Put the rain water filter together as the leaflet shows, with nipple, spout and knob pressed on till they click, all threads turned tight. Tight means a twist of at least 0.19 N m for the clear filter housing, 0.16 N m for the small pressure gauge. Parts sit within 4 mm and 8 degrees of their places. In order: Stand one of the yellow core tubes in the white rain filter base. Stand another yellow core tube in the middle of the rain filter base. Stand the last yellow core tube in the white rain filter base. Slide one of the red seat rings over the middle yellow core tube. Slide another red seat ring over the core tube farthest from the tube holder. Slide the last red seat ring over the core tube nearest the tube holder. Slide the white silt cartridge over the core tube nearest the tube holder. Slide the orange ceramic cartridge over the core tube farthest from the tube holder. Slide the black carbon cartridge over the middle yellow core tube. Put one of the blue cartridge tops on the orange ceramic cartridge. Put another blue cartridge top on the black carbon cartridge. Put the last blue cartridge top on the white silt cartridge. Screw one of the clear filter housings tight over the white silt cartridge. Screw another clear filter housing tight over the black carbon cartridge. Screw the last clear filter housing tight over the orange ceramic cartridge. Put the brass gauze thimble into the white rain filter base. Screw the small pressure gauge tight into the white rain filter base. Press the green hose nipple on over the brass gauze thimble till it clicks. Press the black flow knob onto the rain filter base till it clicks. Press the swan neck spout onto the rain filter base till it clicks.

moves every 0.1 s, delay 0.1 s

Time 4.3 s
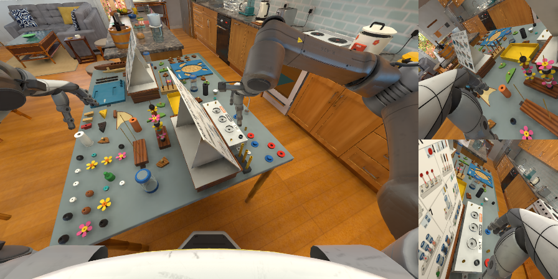C550 R525584357500600500499500600104t509490633i525612635m507613635r489612631e611543322 L391578347500600500500500400104t509510633i525388635m507387635r489387631e352578260 E500550

Ri501500500r500436464
Rr501451446
Rr502477455
hold
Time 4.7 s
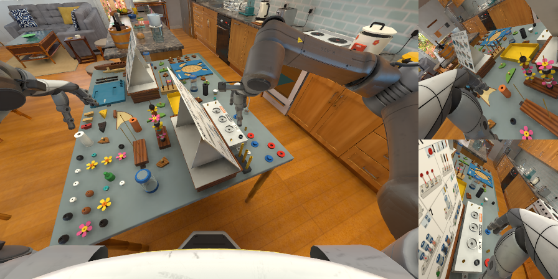C550 R525584357500600500499500600104t509490633i526612635m507613635r488545586e611543322 L391578347500600500500500400104t509510633i525388635m507387635r489387631e352578260 E500550

Rr501499493
Rt500503501i500499500m500499500r500500495
R506500492500503500500t501506501i500495501m500496500
R513502484500506500500t501509500i500492500m500493500
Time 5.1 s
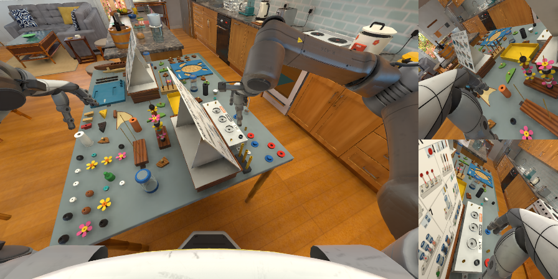C550 R525584356500600500500500600104t509491634i526611635m507612635r489543573e611543322 L391578347500600500500500400104t509510633i525388635m507387635r489387631e352578260 E500550

R518509477500510500500t502510500i500491500m500490500
R520519473500515500500t502509500i500491500m500489500e506504496
R520527472500517500500t502510500i500491500m500489500e504497497
R519531474500517500500t502510500i500490500m500490500e502486498
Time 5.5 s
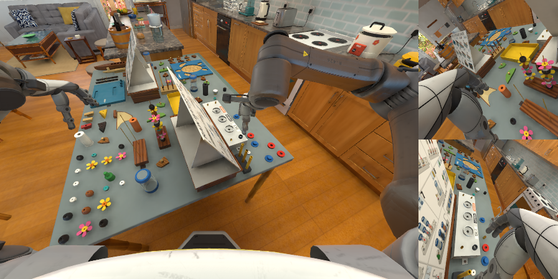C550 R532590347500600500518500598079t511504634i526599636m506600635r489543572e614543320 L391578347500600500500500400104t509510633i525388635m507387635r489387631e351578260 E500550

R515530481500513500500t502511500i500489500m500490500e498488500
R509527491500508499500t502510500i500489500m500489500e496499503
R504517497t502510500i500489500m500489500
R502507499t501509500i500489500m500489500
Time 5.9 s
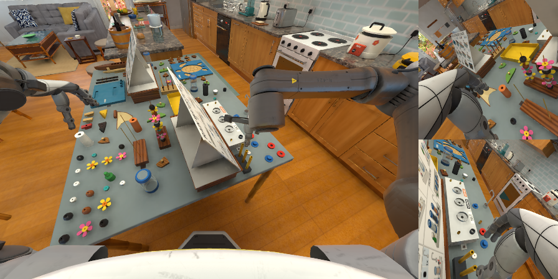C550 R537603341500600501534500594052t513517634i526585636m506586635r489543572e615541320 L390578347500600500500500400104t509510633i525388635m507387635r489387631e352579260 E500550

Rt501509500i500493500m500490500
Rt501507500i500495500m500495500
Rt500502500i500496500m500496500
Rt500499500i500498500m500499500
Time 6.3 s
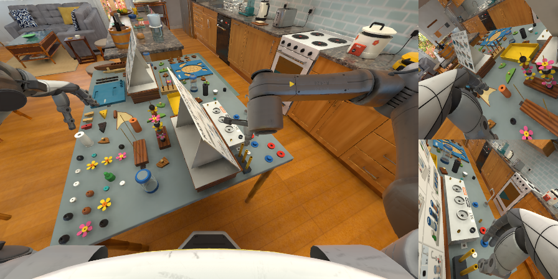C550 R537604341500600500534500594032t515527634i526575636m506575635r489543572e614542320 L391578347500600500500500400104t509510633i525388635m507387635r489387631e352579260 E500550

R501499499t501510498i499494499m500494498r500501498
Rt500501500i500499500m500499500r500501500
R502499498t500504499i500497499m500498499
Rt499497501i500502500m500502501r500500501
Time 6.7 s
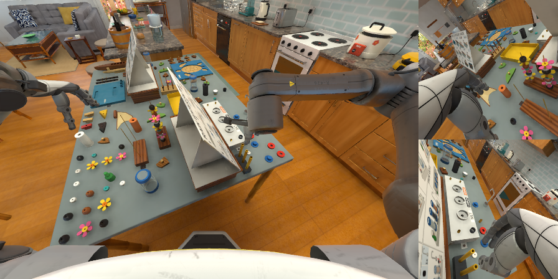C550 R537604341500600500534500594024t515531633i525571635m506572635r489544571e614541320 L391578347500600500500500400104t509510633i525388635m507387635r489387631e352579260 E500550

R501499499
hold
R500502500
R498512505
R496522508500501501500
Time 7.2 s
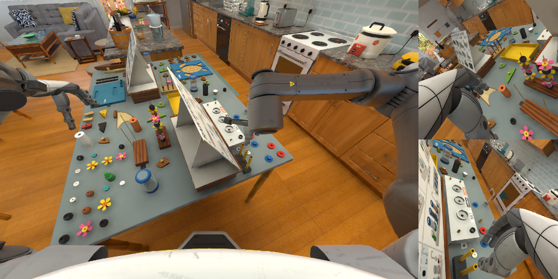C550 R537604341500600500534500594028t515529634i525573635m506573635r489544571e614542320 L390578347500600500500500400104t509510633i525388635m507387635r489387631e352579260 E500550

R496529507
R498531504
R500530502500500500500
R501528499
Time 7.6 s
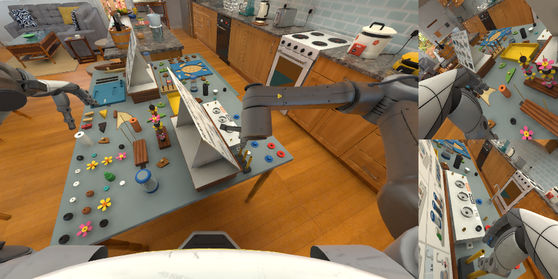C550 R535616344500600500534500594028t515529634i525573635m506573635r489544571e612549321 L391578347500600500500500400104t509510633i525388635m507387635r489387631e352579260 E500550

R501521498
R501513499
R501506499
hold
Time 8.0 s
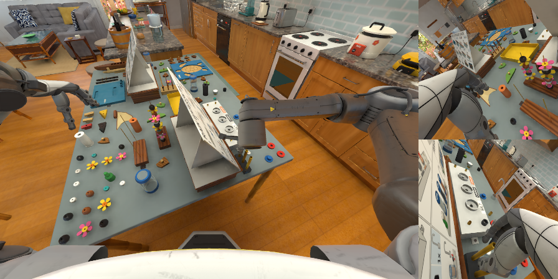C550 R535625344500600500534500594028t515529634i525573635m506573635r489544571e612555321 L391578347500600500500500400104t509510633i525388635m507387635r489387631e352579260 E500550

hold
Rt500501500m500499500
R501500499t501505500i500497500m500496500
Ri500496500m500495500
Rt501505500i500496500m500495500
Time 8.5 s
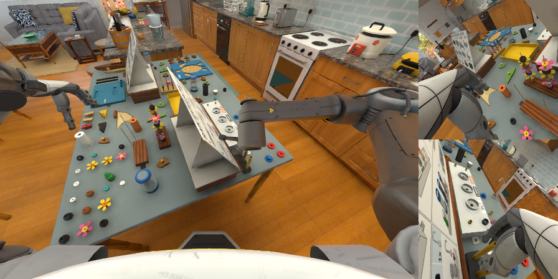C550 R535626344500600500534500594025t515530634i525572635m506572635r489544571e612556321 L391578347500600500500500400104t509510633i525388635m507387635r489387631e352579260 E500550

Rt501504500i500496500m500495500
Rt501504500i500496500m500495500
Rt501504500i500496500m500495500
Rt501504500i500496500m500495500
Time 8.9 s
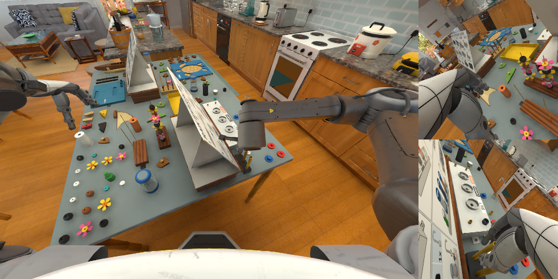C550 R535626344500600500534500594013t516536634i525567635m506565635r489544571e612556321 L391578347500600500500500400104t509510633i525388635m507387635r489387631e352579260 E500550

Rt501504500i500496500m500495500
R501498499t500499500i500496500m500499500
R501491499i500495500
R500483501i500495500
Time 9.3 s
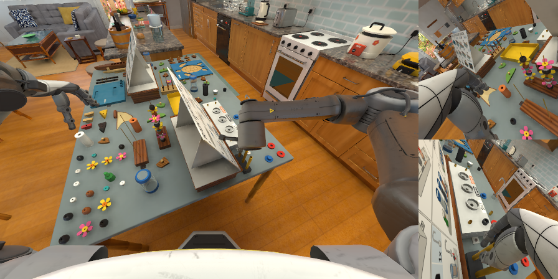C550 R535626344500600500534500594006t517539635i525562635m506561636r489544571e612556321 L391578347500600500500500400104t509510633i525388635m507387635r489387631e352579260 E500550

R497476510502498500500i500495500
R493472522503497499500t500503499i500500499m500498499
R488475535504496498500t501508498i499499499m500496498r500500498
R485480543505494498500t501506499m500497499r500500497
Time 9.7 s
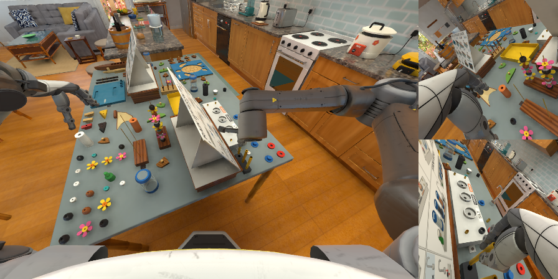C550 R534617349500600502532498595005t516537634i525557635m506561636r489544571e611550322 L390578347500600500500500400104t509510633i525388635m507387635r489387631e351579260 E500550

R484485547507493499500t500505499m500497499r500500497
R485488548508492499500t500505499i500497499r500500497
R484490549509492499500t500506498m500496498r500500497
R484492549509492499500t500507498r500500497
